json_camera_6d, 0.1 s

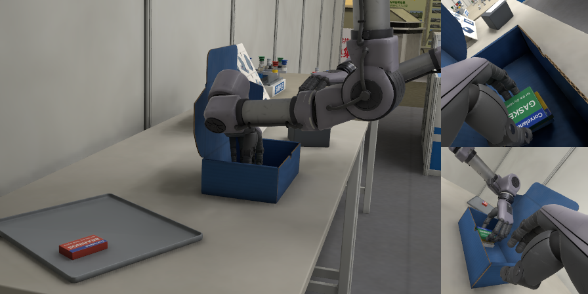R 243 -88 1510, -43 90 -9, -68 -38 -63, 31, tips 15 24 125, 23 70 126, 5 69 126, -13 69 122, -33 71 110. L 72 50 1364, 5 97 23, -28 24 -93, 52, tips 15 -12 124, 23 -79 125, 5 -79 125, -14 -79 121, -34 -74 109. Base. Camera 1242, 3 -97 -24
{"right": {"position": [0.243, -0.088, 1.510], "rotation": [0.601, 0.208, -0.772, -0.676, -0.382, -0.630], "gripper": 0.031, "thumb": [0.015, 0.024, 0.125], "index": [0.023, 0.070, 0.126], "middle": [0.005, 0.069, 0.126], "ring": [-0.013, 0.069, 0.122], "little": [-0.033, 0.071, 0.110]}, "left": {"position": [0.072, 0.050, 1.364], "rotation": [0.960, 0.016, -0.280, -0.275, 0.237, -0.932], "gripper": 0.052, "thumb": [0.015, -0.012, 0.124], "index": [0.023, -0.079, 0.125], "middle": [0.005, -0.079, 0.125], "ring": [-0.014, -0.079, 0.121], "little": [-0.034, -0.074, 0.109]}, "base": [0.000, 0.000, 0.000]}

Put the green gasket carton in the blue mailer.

{"right": {"position": [0.242, -0.088, 1.509], "rotation": [0.601, 0.208, -0.772, -0.676, -0.383, -0.630], "gripper": 0.031, "thumb": [0.015, 0.024, 0.125], "index": [0.023, 0.070, 0.126], "middle": [0.005, 0.069, 0.126], "ring": [-0.013, 0.070, 0.122], "little": [-0.033, 0.070, 0.110]}, "left": {"position": [0.071, 0.050, 1.363], "rotation": [0.960, 0.020, -0.278, -0.274, 0.237, -0.932], "gripper": 0.038, "thumb": [0.016, -0.023, 0.123], "index": [0.023, -0.073, 0.125], "middle": [0.005, -0.076, 0.125], "ring": [-0.014, -0.076, 0.122], "little": [-0.033, -0.074, 0.109]}, "base": [0.000, 0.000, 0.000]}
